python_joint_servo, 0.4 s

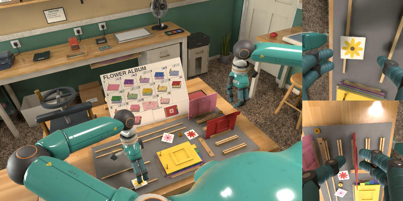R joints 95 82 -64 111 -74 96 54, 423 -275 1065, 1 0 -100, -100 1 -1, 22, tips 0 -20 145, 12 19 146, -12 19 147. L joints 97 71 -85 120 -73 81 70, 349 196 943, -22 -1 -97, 97 6 -22, 72, tips 0 51 146, 12 -39 141, -12 -38 140. Torso joints 470. Base. Camera -157 262 1638, 78 -23 -59, -35 -93 -10
right.servo_j([1.659, 1.423, -1.115, 1.942, -1.300, 1.680, 0.937])
right.gripper.move(0.022)
right.move_thumb(0.000, -0.020, 0.145)
right.move_index(0.012, 0.019, 0.146)
right.move_middle(-0.012, 0.019, 0.147)
left.servo_j([1.690, 1.232, -1.479, 2.094, -1.276, 1.422, 1.227])
left.gripper.move(0.072)
left.move_thumb(0.000, 0.051, 0.146)
left.move_index(0.012, -0.039, 0.141)
left.move_middle(-0.012, -0.038, 0.140)
torso.move(0.470)
base.move(0.000, 0.000, 0.000)

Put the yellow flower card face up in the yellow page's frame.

right.servo_j([1.660, 1.422, -1.115, 1.942, -1.300, 1.681, 0.938])
right.move_thumb(0.000, -0.021, 0.145)
right.move_middle(-0.012, 0.020, 0.147)
left.servo_j([1.682, 1.246, -1.481, 2.091, -1.273, 1.428, 1.206])
left.gripper.move(0.055)
left.move_thumb(0.000, 0.038, 0.136)
left.move_index(0.012, -0.034, 0.133)
left.move_middle(-0.012, -0.033, 0.133)
